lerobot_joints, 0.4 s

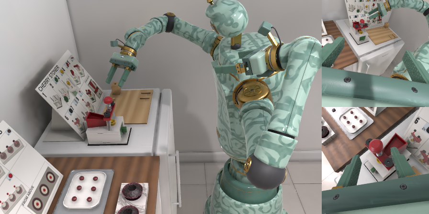R joints 121 44 -98 107 -98 49 0, 577 -69 245, 46 62 -63, 80 -60 0, 56. L joints 84 74 36 130 -84 123 -3, 188 285 455, 66 -68 -33, -72 -70 1, 110. Torso joints 254. Base. Camera 403 1105 831, -1 -85 -53, -100 5 -7
{"right_j1.pos": 121.3, "right_j2.pos": 44.4, "right_j3.pos": -98.1, "right_j4.pos": 107.3, "right_j5.pos": -97.6, "right_j6.pos": 48.6, "right_j7.pos": 0.3, "right_grip.pos": 51, "left_j1.pos": 83.6, "left_j2.pos": 74.4, "left_j3.pos": 35.8, "left_j4.pos": 130.4, "left_j5.pos": -84.1, "left_j6.pos": 123.3, "left_j7.pos": -2.7, "left_grip.pos": 100, "t1.pos": 254.1, "forward.pos": 0.0, "left.pos": 0.0, "turn_left.pos": 0.0}

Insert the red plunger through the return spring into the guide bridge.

{"right_j1.pos": 126.5, "right_j2.pos": 51.1, "right_j3.pos": -97.4, "right_j4.pos": 111.2, "right_j5.pos": -92.0, "right_j6.pos": 53.4, "right_j7.pos": -5.1, "right_grip.pos": 51, "left_j1.pos": 83.3, "left_j2.pos": 74.1, "left_j3.pos": 36.1, "left_j4.pos": 130.6, "left_j5.pos": -84.5, "left_j6.pos": 123.7, "left_j7.pos": -2.8, "left_grip.pos": 100, "t1.pos": 255.1, "forward.pos": 0.0, "left.pos": 0.0, "turn_left.pos": 0.0}
